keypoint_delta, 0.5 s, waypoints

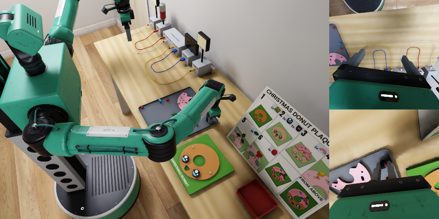R 165 900 667, -1 100 0, 25 0 -97, 18. L -232 666 1085, 0 100 0, -21 0 98, 110. Base. Camera 925, -4 77 63, 100 6 0

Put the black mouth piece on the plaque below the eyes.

R473454444509500492489499508 L500500500500500500500500500 B500500500
